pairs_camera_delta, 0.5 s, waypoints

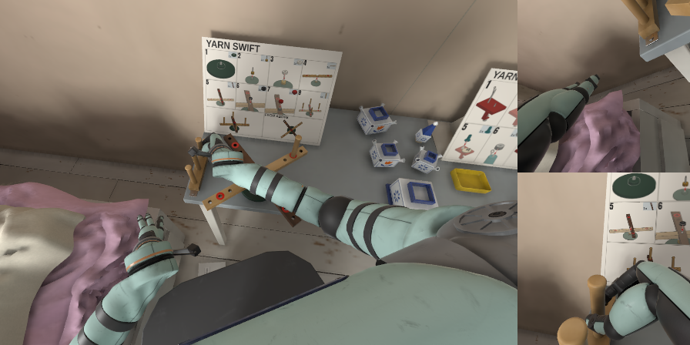R -183 -80 732, -72 15 68, 28 -83 48, 5, tips 13 25 104, 13 49 105, 6 37 58. L -260 188 594, -15 56 81, 57 72 -39, 25, tips 47 -87 63, 23 -121 81, 4 -129 85. Base. Camera 671, 4 -49 -87

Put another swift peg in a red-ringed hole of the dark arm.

R: position x=+24 y=-22 z=-34 grip=-5 thumb thumb_x=+0 thumb_y=+4 thumb_z=-1 index index_x=+1 index_y=-4 index_z=-1 middle middle_x=+0 middle_y=+0 middle_z=+0 | L: position x=+0 y=+0 z=+0 grip=-1 thumb thumb_x=+0 thumb_y=+0 thumb_z=+0 middle middle_x=+0 middle_y=+0 middle_z=+0 | base forward=+0 left=+0 turn_left=+0.0
